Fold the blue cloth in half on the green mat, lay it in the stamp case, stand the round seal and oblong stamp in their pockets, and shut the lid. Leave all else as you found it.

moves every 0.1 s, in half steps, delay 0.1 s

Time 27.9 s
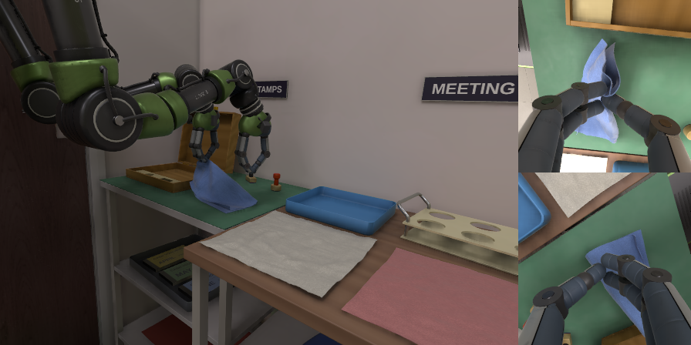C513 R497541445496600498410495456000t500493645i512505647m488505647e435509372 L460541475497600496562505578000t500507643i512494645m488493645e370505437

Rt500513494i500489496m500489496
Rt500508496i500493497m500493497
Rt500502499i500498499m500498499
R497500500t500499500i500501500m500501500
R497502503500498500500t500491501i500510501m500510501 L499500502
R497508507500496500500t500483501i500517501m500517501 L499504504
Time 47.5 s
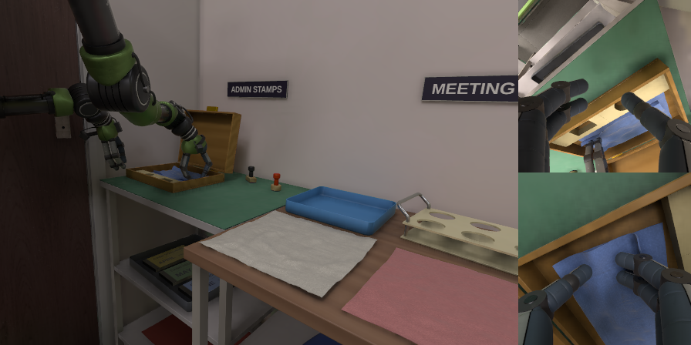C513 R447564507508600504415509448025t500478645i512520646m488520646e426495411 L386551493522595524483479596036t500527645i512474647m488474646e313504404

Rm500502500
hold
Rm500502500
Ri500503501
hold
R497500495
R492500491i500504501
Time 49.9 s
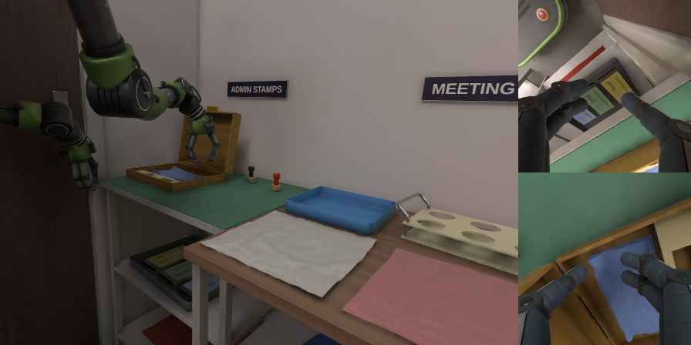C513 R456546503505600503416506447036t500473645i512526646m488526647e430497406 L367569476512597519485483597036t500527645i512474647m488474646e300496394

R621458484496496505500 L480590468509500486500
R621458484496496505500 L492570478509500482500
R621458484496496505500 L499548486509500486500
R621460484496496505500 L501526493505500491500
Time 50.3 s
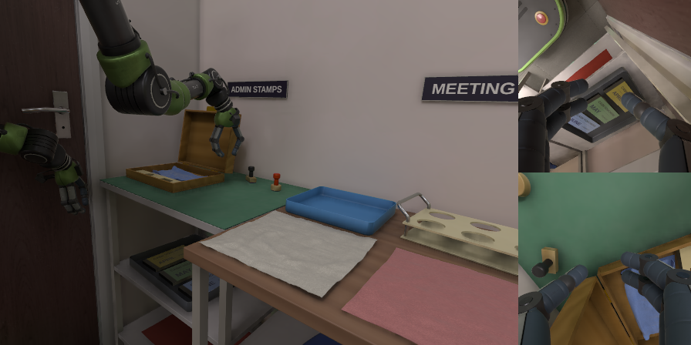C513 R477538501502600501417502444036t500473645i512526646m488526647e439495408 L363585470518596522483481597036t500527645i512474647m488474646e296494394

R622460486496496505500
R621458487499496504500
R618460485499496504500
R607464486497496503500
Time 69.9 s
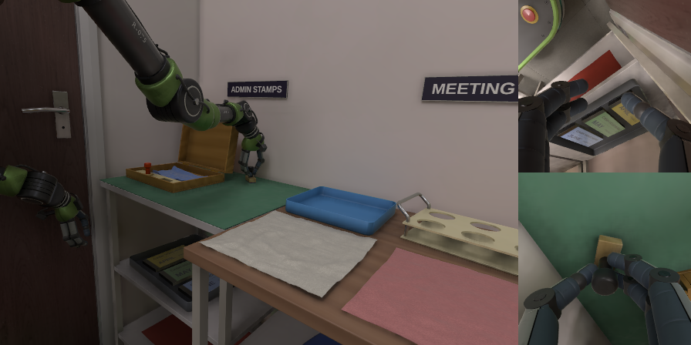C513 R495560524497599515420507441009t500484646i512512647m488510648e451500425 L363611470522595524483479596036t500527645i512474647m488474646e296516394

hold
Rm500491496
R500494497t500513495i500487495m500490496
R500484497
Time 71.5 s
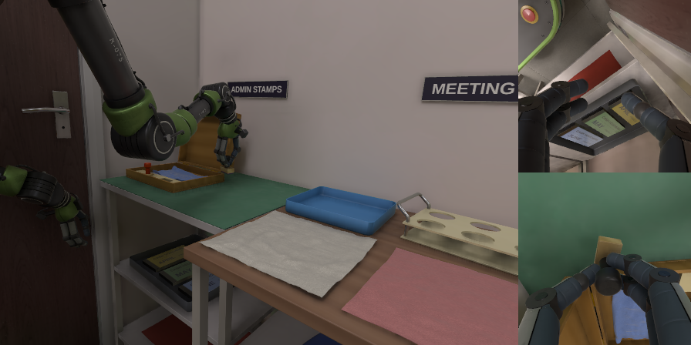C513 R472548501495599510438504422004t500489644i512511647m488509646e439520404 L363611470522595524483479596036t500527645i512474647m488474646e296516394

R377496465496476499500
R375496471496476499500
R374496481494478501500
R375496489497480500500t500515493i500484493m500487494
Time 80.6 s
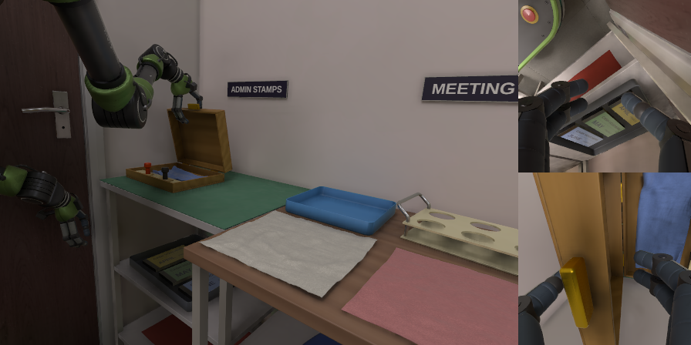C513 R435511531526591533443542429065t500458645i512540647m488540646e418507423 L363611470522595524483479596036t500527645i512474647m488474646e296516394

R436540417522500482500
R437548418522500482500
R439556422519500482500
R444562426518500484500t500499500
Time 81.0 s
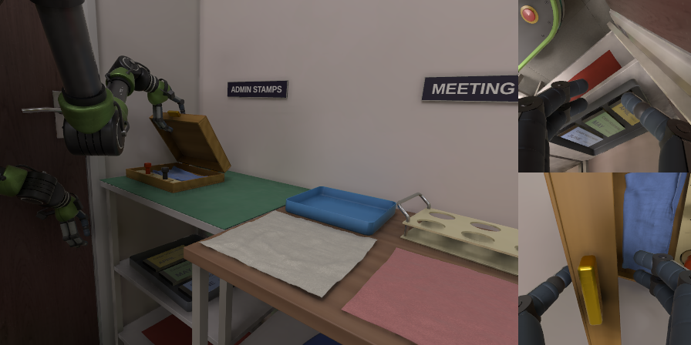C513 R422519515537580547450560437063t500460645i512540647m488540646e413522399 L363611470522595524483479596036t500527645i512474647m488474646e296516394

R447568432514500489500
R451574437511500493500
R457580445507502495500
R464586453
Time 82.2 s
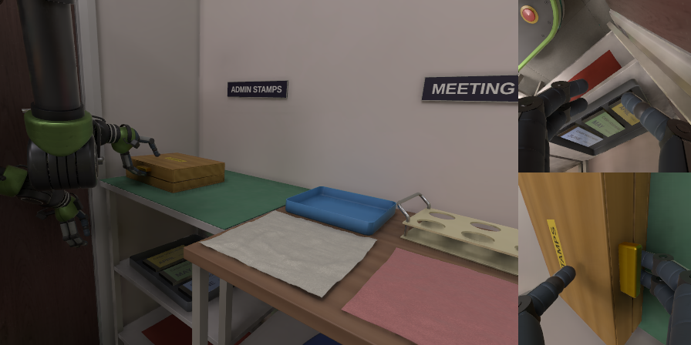C513 R408551496544571555455570444065t500459645i512540647m488540647e414530379 L363611470522595524483479596036t500527645i512474647m488474646e296516394

R501508498
R501508498
R501508498
R501508498
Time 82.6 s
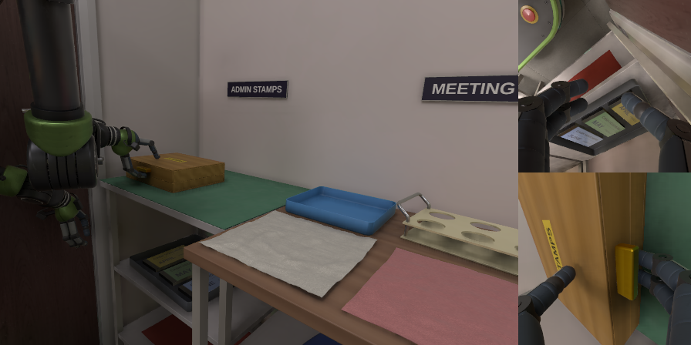C513 R408553496544571555455570444064t500459645i512540647m488540647e414530379 L363611470522595524483479596036t500527645i512474647m488474646e296516394

R498508496
R495506491
R487500481
R482488475
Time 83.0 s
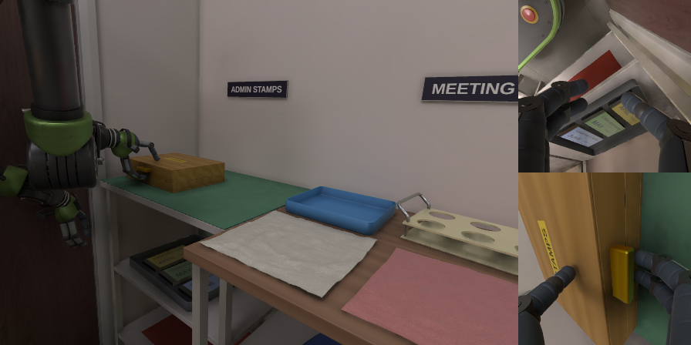C513 R407555496544571555455570444064t500459645i512540647m488540647e414530379 L363611470522595524483479596036t500527645i512474647m488474646e296516394

R480464471
R481438472
R485416477
R488406483
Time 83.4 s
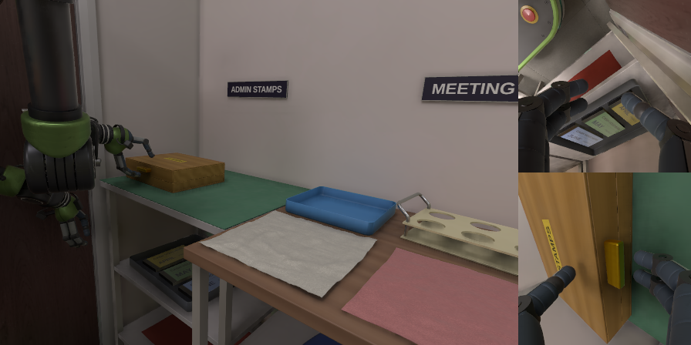C513 R404550492544571555455570444064t500459645i512540647m488540647e414530376 L363611470522595524483479596036t500527645i512474647m488474646e296516394

R492418488
R496440492
R498466496
R500484497
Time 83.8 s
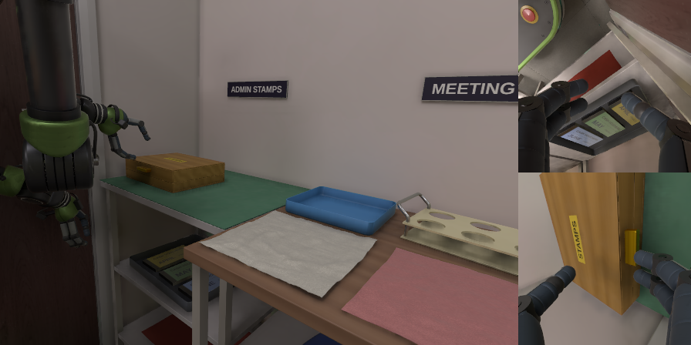C513 R402536489543572555455570444064t500459645i512540647m488540647e413530377 L363611470522595524483479596036t500527645i512474647m488474646e296516394

hold
hold
hold
hold
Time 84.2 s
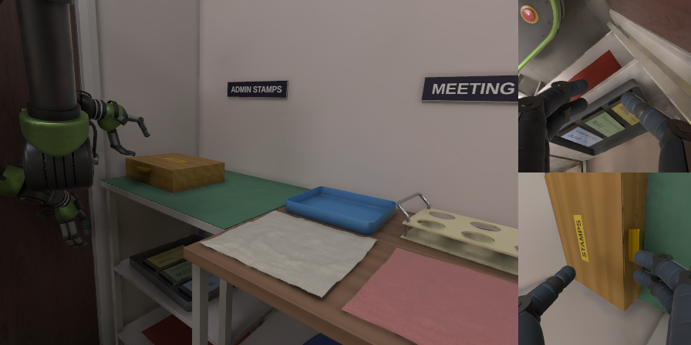C513 R402534489544572555455570444064t500459645i512540647m488540647e413530378 L363611470522595524483479596036t500527645i512474647m488474646e296516394

hold
hold
hold
hold
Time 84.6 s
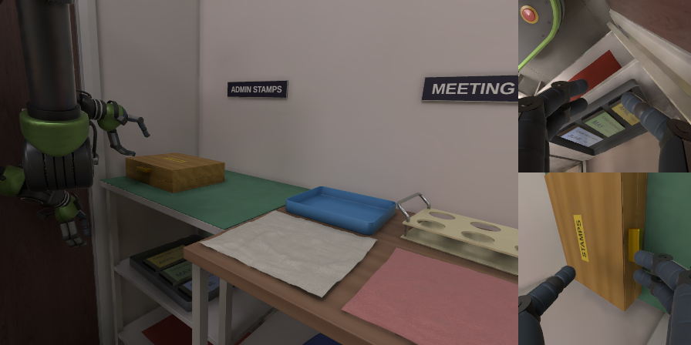C513 R402534489544571555455570444064t500459645i512540647m488540647e413530378 L363611470522595524483479596036t500527645i512474647m488474646e296516394

hold
hold
hold
hold
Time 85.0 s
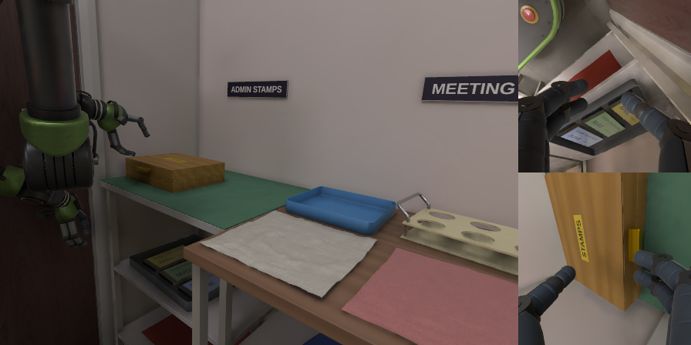C513 R402534489544571555455570444064t500459645i512540647m488540647e413530378 L363611470522595524483479596036t500527645i512474647m488474646e296516394

done
